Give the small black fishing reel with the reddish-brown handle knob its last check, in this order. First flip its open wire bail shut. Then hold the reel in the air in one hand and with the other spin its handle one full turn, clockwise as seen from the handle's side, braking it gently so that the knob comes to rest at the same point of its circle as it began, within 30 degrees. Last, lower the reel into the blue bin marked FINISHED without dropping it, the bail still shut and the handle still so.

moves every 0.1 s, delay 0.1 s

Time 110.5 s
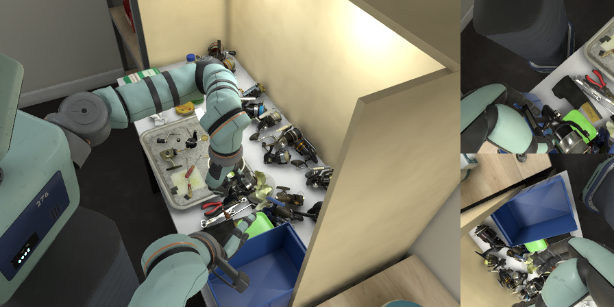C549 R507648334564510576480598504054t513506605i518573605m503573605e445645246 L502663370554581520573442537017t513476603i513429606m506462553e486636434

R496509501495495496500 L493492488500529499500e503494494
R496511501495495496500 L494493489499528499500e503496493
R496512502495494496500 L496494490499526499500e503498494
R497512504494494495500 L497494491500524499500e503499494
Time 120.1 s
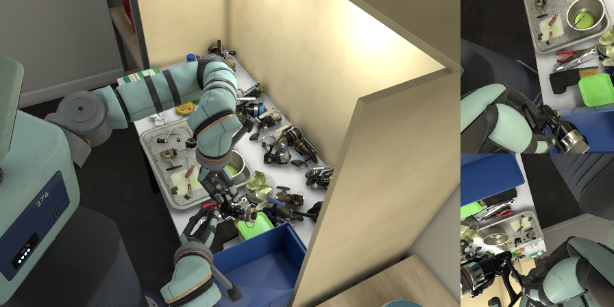C549 R493658348546501589432564535000t513531604i518538604m504546606e443668252 L500658358550579465572440465017t513475604i513429606m506462553e488633429

R517503490t501510497
R516507490
R514512492t501510497i500496498m500495498
R511515493
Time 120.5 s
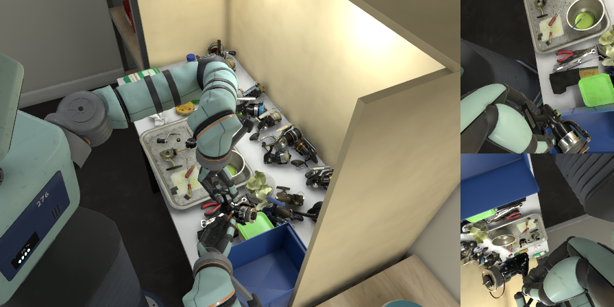C549 R501661344546501589432564535000t513532604i517539604m503546606e444667253 L500658358550579465572440465017t513475604i513429606m506462553e488633429

R508517495
R505519497t501507498i499497499m500496498
R500521500t500506498i499498499
R496520502
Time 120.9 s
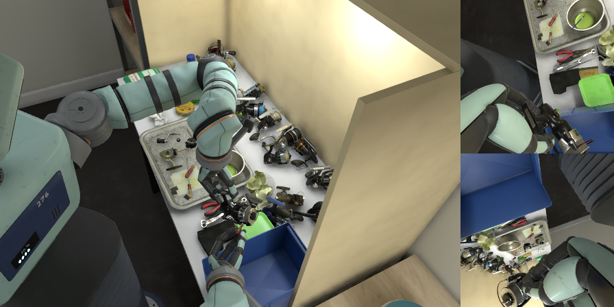C549 R505670342546501589432564535000t513532605i518540605m503546606e443671254 L500658358550580465572440465017t513475604i513429606m506462553e488633429

R492518504
R489517505t501508498i500497499
R486515507500500501500t501510497i500497499
R483511508i500497499m501496498
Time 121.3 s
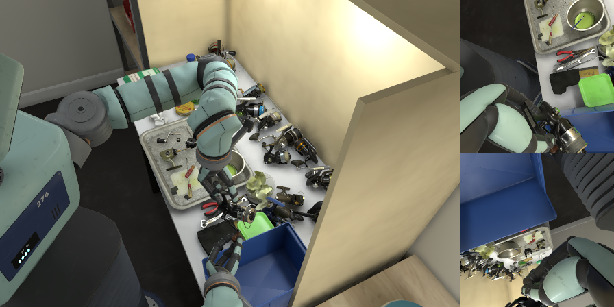C549 R502678344546501589432564535000t512531605i517538604m503546605e440676254 L500658358550580465572440465016t513475604i513429606m506462553e488633429

R481507509500500500500t501510497
R479503510t501511497i499495498m501495498
R479498510e494509501
R480493509t501511496
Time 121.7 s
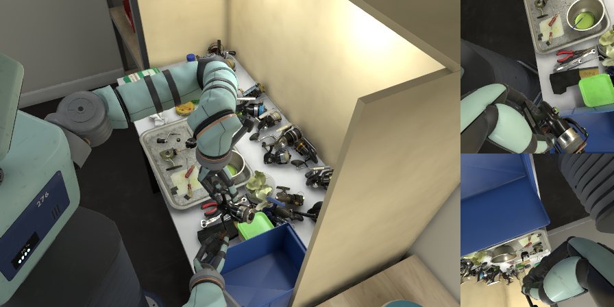C549 R494682348547501588432564535000t513532605i518539604m503546606e437680254 L499658358550580465572440465016t513475604i513429606m506462553e488632429

R481488508t501512495i499494497
R483485507t501513495i499493497m500493497
R487484506 Lt499492497
R491484504
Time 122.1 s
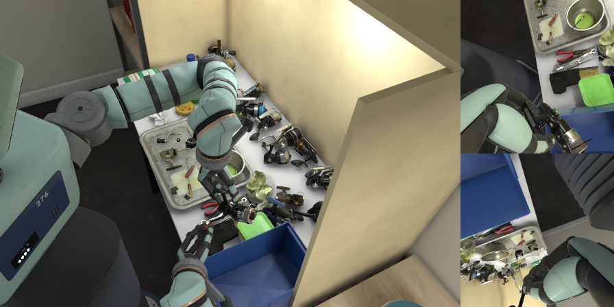C549 R487677352547501588432564535000t513533604i517540605m503546606e437680253 L500658358550579465572440465016t514475604i513429606m506462553e488633429

R494487502
R496490501
R497494500t501510497i500494498m501494498
Rt501509498
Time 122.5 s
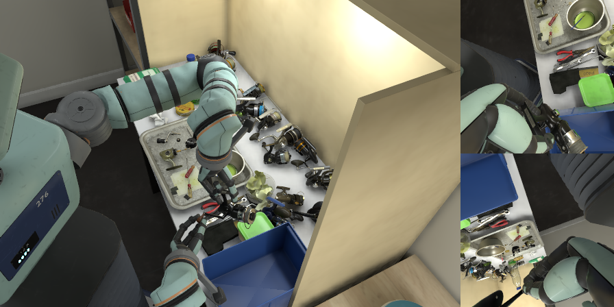C549 R485672353546501589432564535000t513533604i517540605m502546606e438678253 L500658358550579465572440465015t513474603i513429606m506462553e488633429

Rt501509497
hold
hold
R499497500t501507498i500497499m501496498
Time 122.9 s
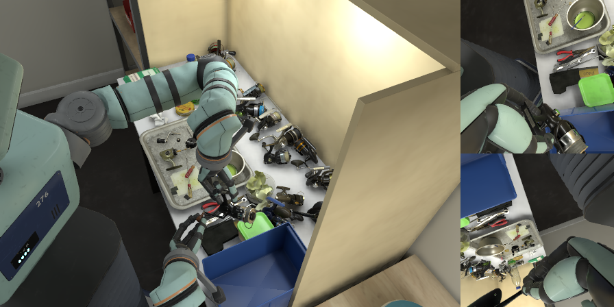C549 R484672353546501589431564535000t512532605i517538604m503546606e438678253 L500658358550579465572440465015t513474603i513429606m506462553e488633429

R498495500i500498499
R498494500
R498495500t501509497i499496498m500495497
R498496500t501510496
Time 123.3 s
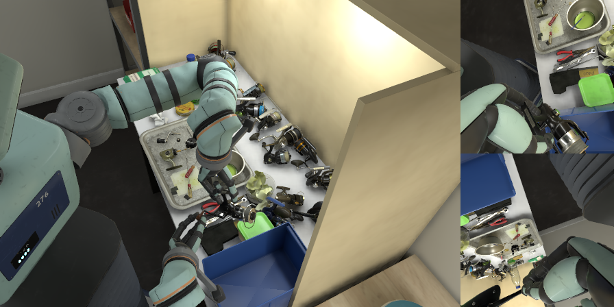C549 R484671353546501589431564535000t512531605i517538604m503546606e438678253 L500658358550579465572440465015t513474603i513429606m506462553e488633429

hold
Ri500496499m501495498
Rt502511497
Rt502510497i500497499
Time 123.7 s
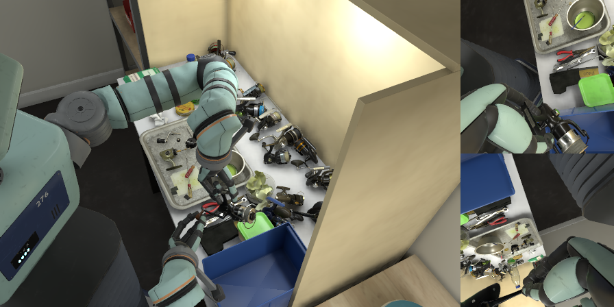C549 R484671353546501589431564535000t512532604i518538604m503546606e438678253 L500658358550579465572440465015t513474603i513429606m506462553e488633429

Rt500504499i499498499m500498499
Rt499499500i499499500m499500500
Rt499498500i499500500m499501500
Rt500498500i500501501m500501500
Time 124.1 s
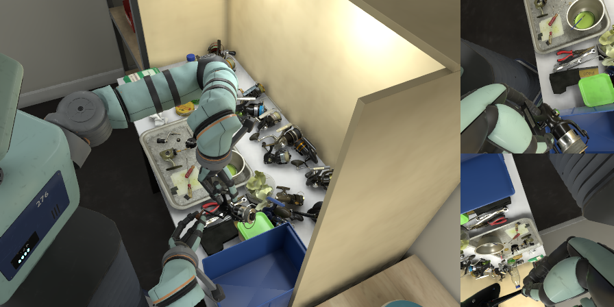C549 R484671353546501589431564535001t511530605i517539604m502547607e438678253 L500658358550579465572440465015t513474603i513429606m506462553e488633429

Rt500498499i500502500m500502499
Rt501496500i500503501m500504499 Lt500494499
Rt501491500i500515501m500510499
Rt501491500i500519501m501510499
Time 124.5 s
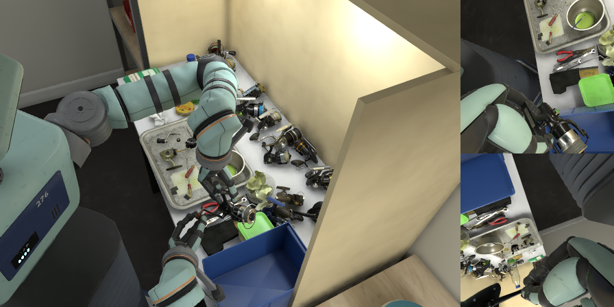C549 R484671353546501589431564535009t512526605i517542605m502552606e438678253 L500658358550579465572440465016t512474603i513429606m506462553e488633429

Rt501495500i501516500m501506500
hold
hold
hold
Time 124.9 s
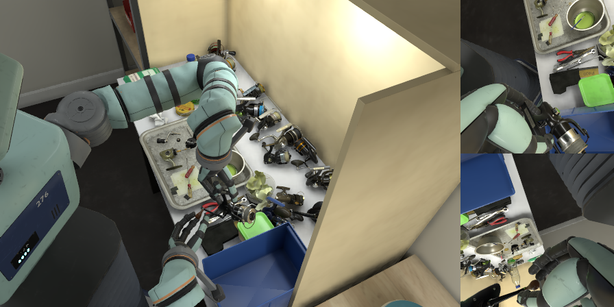C549 R484671353546501589431564535025t513520605i518558605m503558606e438678253 L500658358550579465572440465016t512475603i513430606m506462553e488633429

hold
R498499499
R496499495 Lt501493498
R493498490
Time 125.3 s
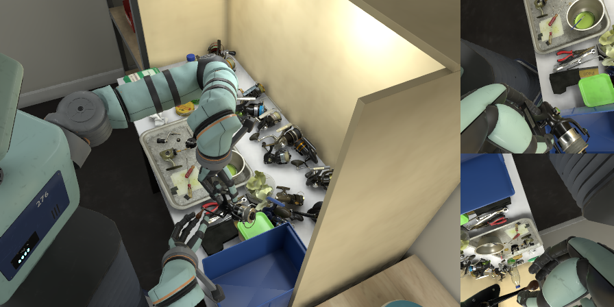C549 R484671352546501589431564535025t513520605i518558605m503558606e438678252 L500658358550579465572440465016t512474603i513430606m506462553e488633429

R490499482
R486499476
R484499478 L501500494502498500500
R485498484 L505503487505495500500
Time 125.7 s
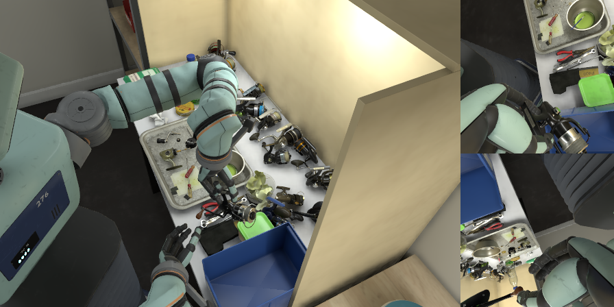C549 R479671344547501588432564535025t513520605i518558605m503558606e432679245 L500659357550580467572440465015t513474603i513429606m506462553e489632428

R486498488500499500500 L510507480507493501500
R487498490 L514512476508491501500
R487497491 L517519472510490501500e511497459
R487497491500499500500 L519525470511489501500e509499456
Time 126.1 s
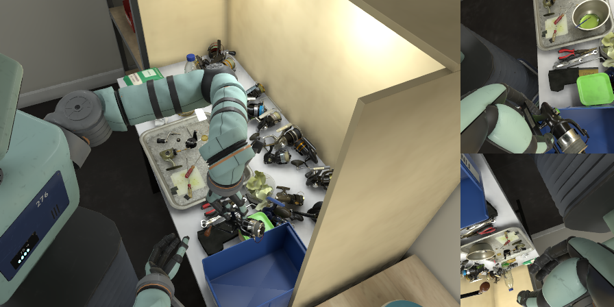C549 R473670339546501589431564535025t513520605i518558605m503558606e427679240 L506665347551584484578447467015t513474603i513429606m506462553e494631413

R487498492 L521531470511488501500e507509453
R488498492 L521535471510489501500
R489498493500499500500 L514541480507493500500
R491498494 L505544493502497499500
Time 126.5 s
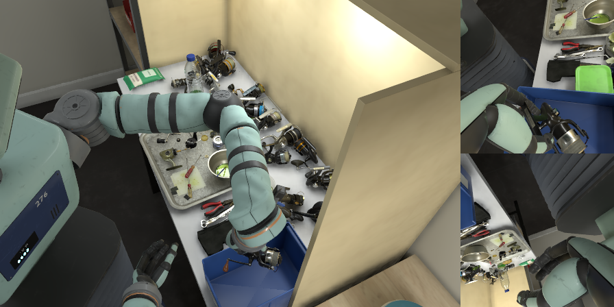C549 R468670335545501589431564534025t513520605i518558605m503558606e423679236 L515681336550586505584453472015t513474603i513429606m506462553e496637395

R492498496 L500545500
R493498498 L498544502
R495498499 L498540501
R497498499 L498536500
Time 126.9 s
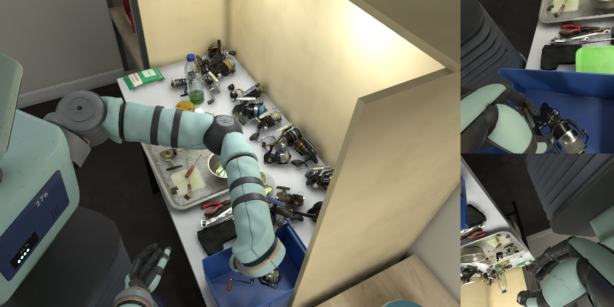C549 R466670334545501589431564534025t513520605i518558605m503558606e421679235 L515701336551586505584452472015t513474603i513429606m506462553e495652394

L499529500
L499521501
L499512501
L498506501
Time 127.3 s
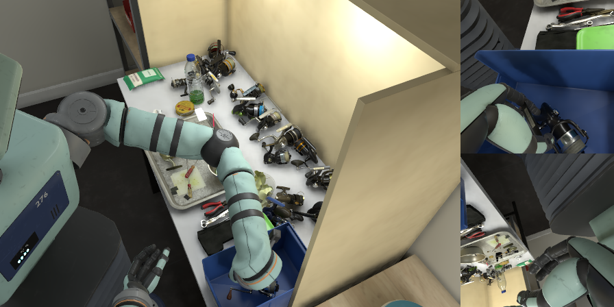C549 R466670333545501589431564534025t513520605i518558605m503558606e421679234 L516712336551586504584452473015t513474603i513429606m506462553e493659394

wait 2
L499498500
hold
R499499501
hold
R499499501
hold
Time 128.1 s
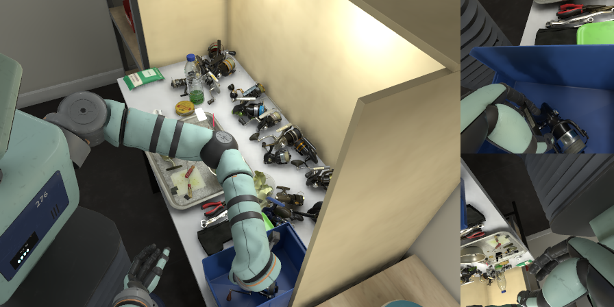C549 R466670334545501589431564534025t513520605i518558605m503558606e421679235 L515713336551586504583452472015t513474603i513429606m506462553e493660394

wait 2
L499500501t502494499
L499502501
L499502500
L499501500
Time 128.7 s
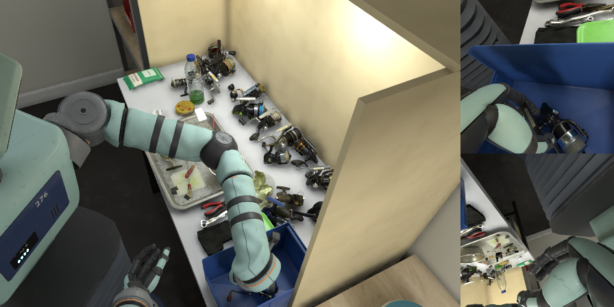C549 R466670334545501589431564534025t513520605i518558605m503558606e421679235 L515714336551586504583452472016t514475603i513429606m506462553e493661394

hold
L499499501
L499500501
hold
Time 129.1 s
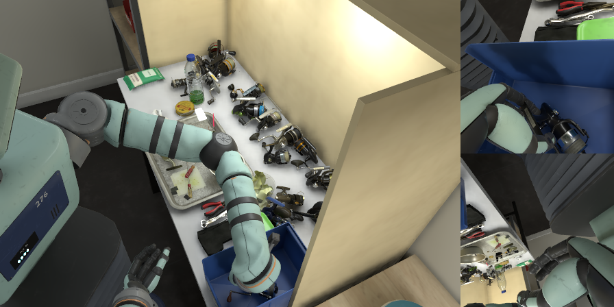C549 R466670334545501589431564534025t513520605i518558605m503558606e421679235 L515715336551586504583452472016t514475603i513430606m506462553e492661394

L499499500
L499499500
hold
L499499501t499493499
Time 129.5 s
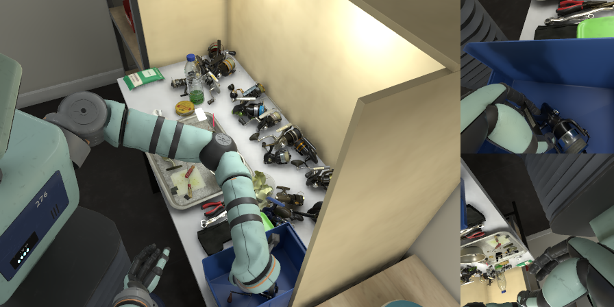C549 R466670334545501589431564534025t513520605i518558605m503558606e421679235 L515715336551586504583452472016t514475603i513430606m506462553e492662394

hold
hold
hold
hold
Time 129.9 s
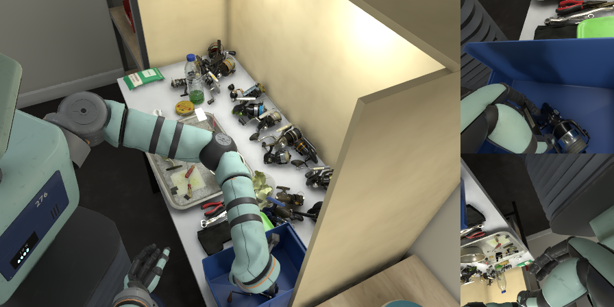C549 R466670334545501589431564534025t513520605i518558605m503558606e421679235 L515715336551586504583452472016t513475604i513430606m506462553e492662394

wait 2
L500499501t501495499i500503500
Lt500499500i500501500
L499498501t500501500i500499500
Lt500502500i500499500
Lt500502500i500498500
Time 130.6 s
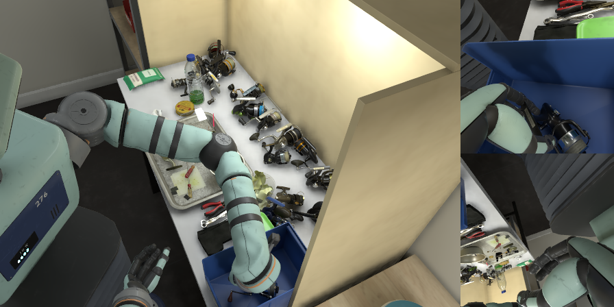C549 R466670334545501589431564534025t513520605i518558605m503558606e421679235 L516715336551586504583452472019t512477604i513428606m506462553e492662394

Lt500502500i500498500
Lt500510500i500492500m500500502
Lt500522500i500489499m500503504
Lt500522500i500485497m500502507
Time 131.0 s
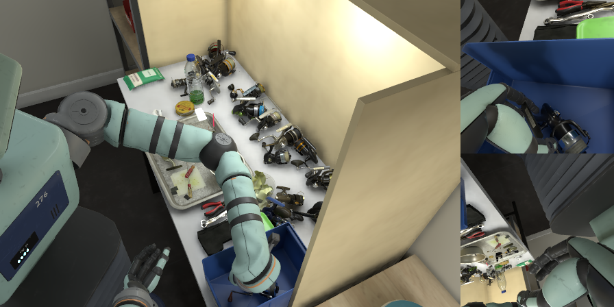C549 R466670334545501589431564534025t513520605i518558605m503558606e421679235 L515715336551586504583452472032t512486605i513420606m506463555e492662394

Li500492499m500501506
Li500498500m500499505
Li500503501
Li499505501
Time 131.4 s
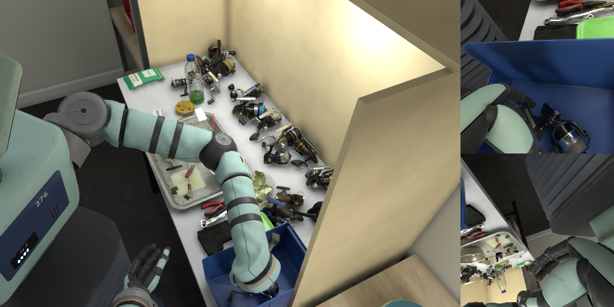C549 R466670334545501589431564534025t513520605i518558605m503558606e421679235 L516715336551586504583452472050t512502604i513414605m506464561e492662394

Li499505501
L498498501i500504500
Lm499500501
L497497500
L497497500
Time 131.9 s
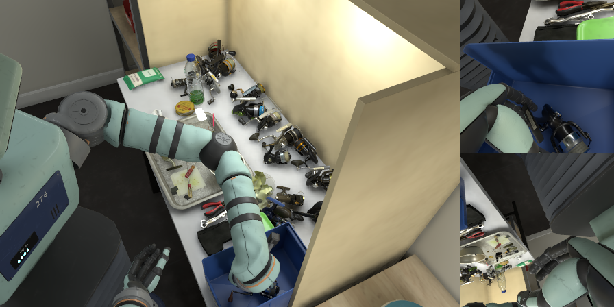C549 R466670334545501589431564534025t513520605i518558605m503558606e421679235 L515715336551586504583452472047t512502604i513419605m505464562e492661394

L497498501e499504499
L497498501e499504499
L497498501e500502499
L497497501
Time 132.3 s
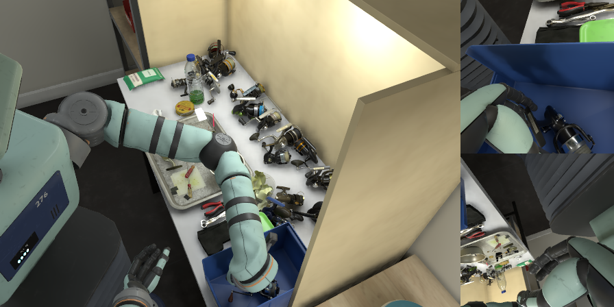C549 R466670334545501589431564534025t513520605i518558605m503558606e421679235 L514715336551586504583452472048t512502604i513419605m505464562e492662395

L497496501
L496495501
L495493500
L493488500
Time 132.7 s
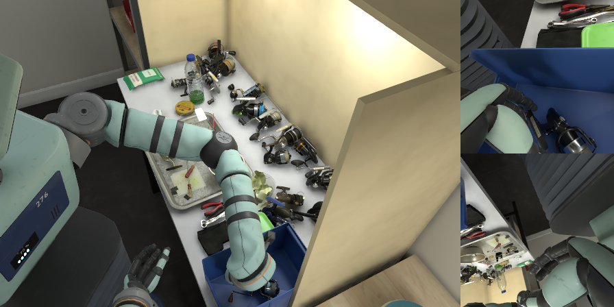C549 R466670334545501589431564534025t513520605i518558605m503558606e421679234 L513713337551586504583452472048t512502604i513419605m505464562e493661395

L493482500
L496472502
L499461504
L500453506
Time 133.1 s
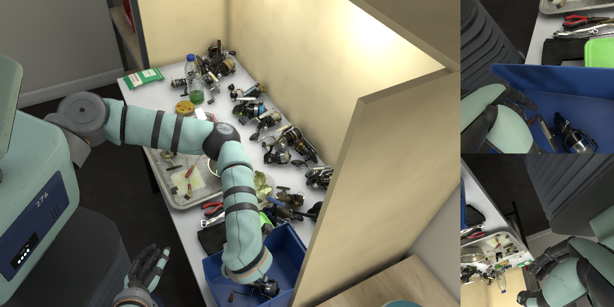C549 R466670334545501589431564534025t513520605i518558605m503558606e421679235 L511701337551586504583452472048t512502604i513419605m505464562e495652397

L500450507
L500453509
L500461509
L499472507
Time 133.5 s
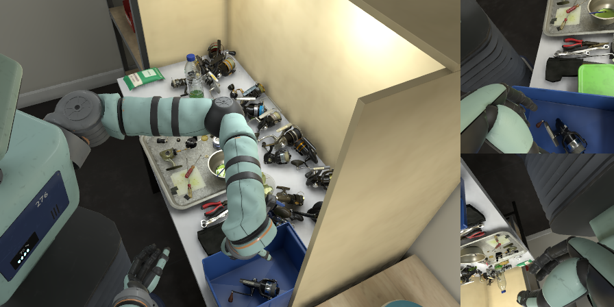C549 R466670334545501589431564534025t513520605i518558605m503558606e421679235 L511682341551586504583452472048t512502604i513419605m505464562e496637400

L499482504
hold
L500497501
hold
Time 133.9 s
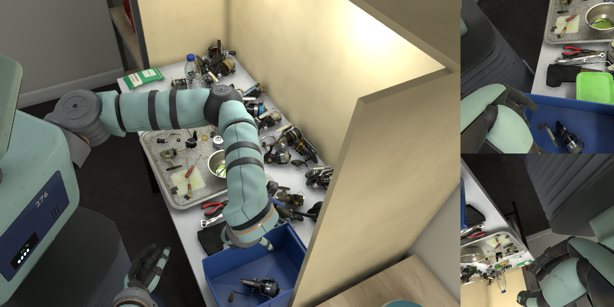C549 R466670334545501589431564534025t513520605i518558605m503558606e421679235 L512678342551586504583452472048t512502604i513419605m505464562e495633401

R499498501
hold
hold
hold
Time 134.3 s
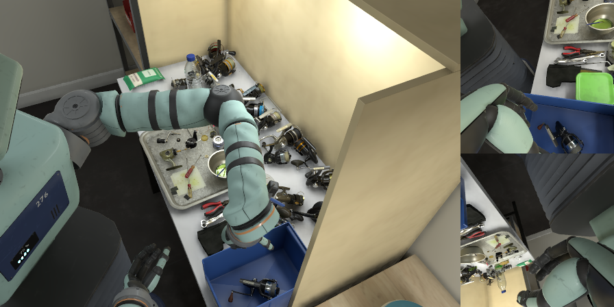C549 R466670334545501589431564534025t513520605i518558605m503558606e421679235 L512678342551586504583452472048t512502604i513419605m505464562e495633401

hold
hold
hold
hold
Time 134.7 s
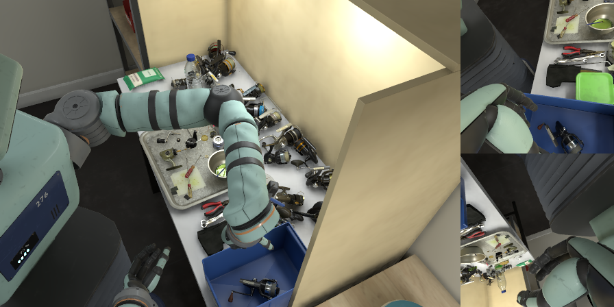C549 R466670334545501589431564534025t513520605i518558605m503558606e421679235 L512678342551586504583452472048t512502604i513419605m505464562e495633401

done
